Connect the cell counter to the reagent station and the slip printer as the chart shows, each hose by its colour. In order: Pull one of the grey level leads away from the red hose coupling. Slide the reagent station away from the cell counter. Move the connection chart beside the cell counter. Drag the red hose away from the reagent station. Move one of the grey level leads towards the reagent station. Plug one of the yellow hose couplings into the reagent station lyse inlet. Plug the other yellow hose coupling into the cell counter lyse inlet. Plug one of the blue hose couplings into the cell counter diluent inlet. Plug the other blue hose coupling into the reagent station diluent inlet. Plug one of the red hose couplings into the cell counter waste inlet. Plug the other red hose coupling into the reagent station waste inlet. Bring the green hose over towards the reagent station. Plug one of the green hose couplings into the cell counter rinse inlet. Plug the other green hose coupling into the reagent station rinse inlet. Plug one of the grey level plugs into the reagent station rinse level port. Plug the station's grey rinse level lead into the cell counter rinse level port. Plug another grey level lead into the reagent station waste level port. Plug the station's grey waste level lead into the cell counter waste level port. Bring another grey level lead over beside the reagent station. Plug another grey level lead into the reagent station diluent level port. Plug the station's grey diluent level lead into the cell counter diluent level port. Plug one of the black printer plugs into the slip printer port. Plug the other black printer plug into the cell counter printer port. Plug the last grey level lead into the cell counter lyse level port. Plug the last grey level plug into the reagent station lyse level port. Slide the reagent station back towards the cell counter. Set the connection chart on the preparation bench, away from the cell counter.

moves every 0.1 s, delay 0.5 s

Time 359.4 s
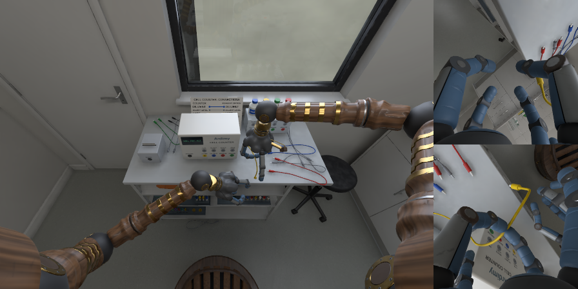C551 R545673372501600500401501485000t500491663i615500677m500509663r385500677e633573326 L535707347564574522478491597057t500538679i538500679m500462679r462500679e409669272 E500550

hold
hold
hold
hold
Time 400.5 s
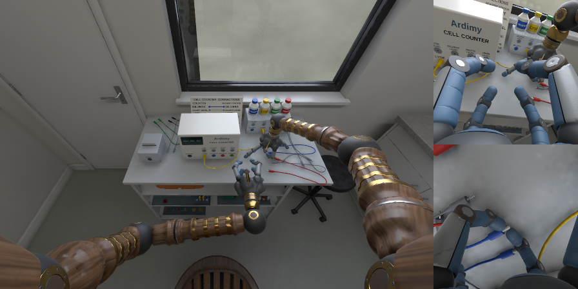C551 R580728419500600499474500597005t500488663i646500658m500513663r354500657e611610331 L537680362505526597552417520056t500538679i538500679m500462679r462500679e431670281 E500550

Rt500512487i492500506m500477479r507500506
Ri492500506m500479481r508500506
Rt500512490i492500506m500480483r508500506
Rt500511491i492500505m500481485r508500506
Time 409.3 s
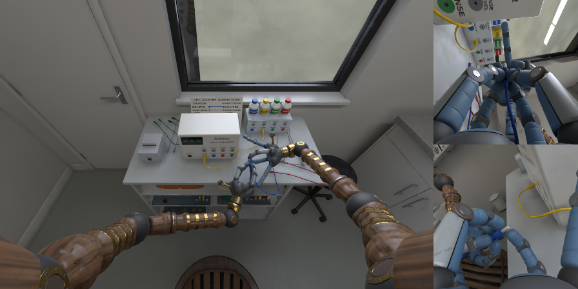C551 R543697386402518489515596522013t500484663i642500661m500517662r347500651e621642298 L543699376538479590434426511010t500515679i515500679m500485678r485500679e426667288 E500550

R519489504501500497500i506500494r504500504e510487505 L494498500500500503500
R520478506502500493500i507500494e519482502 L484495503499498508500
R510468509502500489500e523476503 L476493505499496512500
R493464511503499486500i503500497e521471506 L473494505498495515500i487502493m499511495r514501493
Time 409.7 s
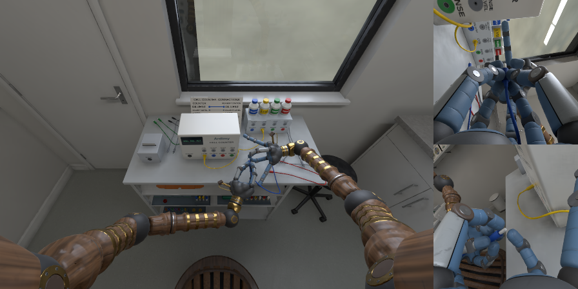C551 R544696388402518489515597522013t500484663i640500663m500517662r350500653e620641300 L543699376538479590434426511010t500515678i515500679m500485678r485500679e426667288 E500550

R481465512504499485500i503500497 L473494506498495516500t500490495i486502492m499512493r515501492
R477470513504499484500 L475494506498495516500i485502492m499513493r516501492e478496496
R476475514504499484500i503500497 L478494505498496517500r516500491e481496497
R476477514504499485500i505500496 L479494505498496517500t500490494
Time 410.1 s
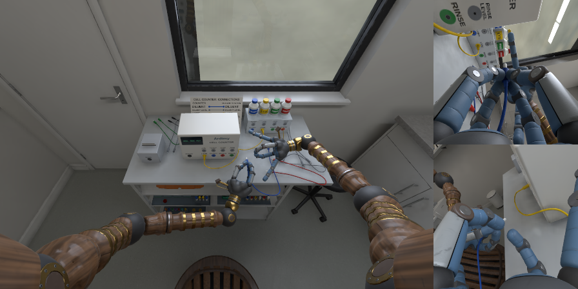C551 R551687392404527490524594523013t500484663i643500660m500517662r353500657e628633300 L537697377538484591442419510010t500515678i515500679m500485678r485500679e419666288 E500550

R476479513504499485500 L480495505497496517500
R475481513504499485500 L480496505497496517500
R475481514504499485500e490461531 L480497504497497517500
R475482514504499485500e486459532 L480497504497497517500
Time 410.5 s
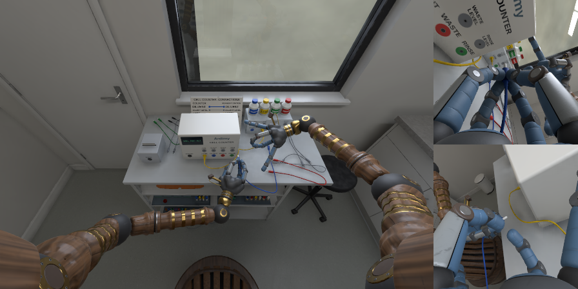C551 R543675398414549490545584529013t500484663i642500661m500517662r354500657e634619307 L527696380534496594464407510010t500515679i515500679m500485678r486500679e409663286 E500550

R475483513504498484500 L480497505497497517500
R475483513504498484500 L480497505497498517500
R475484514504498484500 L481498506497498517500
R474485514503498485500 L481499506497498517500
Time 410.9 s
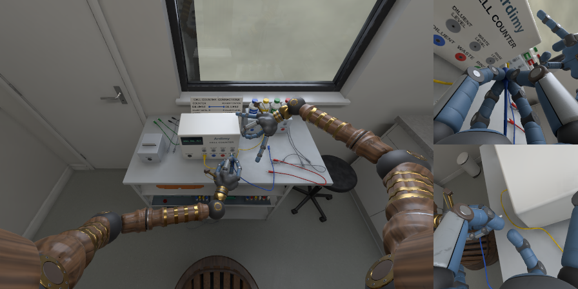C551 R534669404425566492560572534013t500484663i644500659m500517662r354500657e634608315 L519695382529507596485402512010t500515678i515500679m500485678r486500679e403661287 E500550

R473485514503498485500e460465530 L481501506496499517500
R473485514503498484500e456465528 L480502507496499517500
R472486515503498484500e448469528 L481505506496499517500
R470487516503498484500 L482508506495499517500
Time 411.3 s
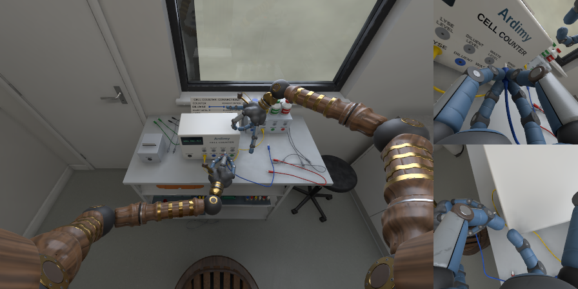C551 R523662411446584494576552540013t500484663i645500659m500517662r354500657e623586332 L510695385521520596514402517010t500515678i515500679m500485678r486500679e397655292 E500550

R469491518503498484500 L484513506495499517500e502492512
R467500519503498484500 L488519505495500516500
R470511517503498485500 L493525503496500515500
R477525512503498486500 L497531502496500514500
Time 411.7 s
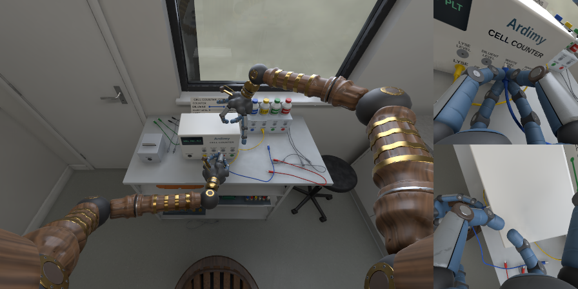C551 R512656418467594496584532544013t500484663i645500659m500517662r354500657e605571344 L501697388513530594538410523010t500515678i515500679m500485678r486500679e394650298 E500550

R487531506502498490500e453515504 L500531500496500511500
R496527501e473513502 L501526500
R502516499e489512501 L501518499i485500491m500513492
R502507497 L502508498
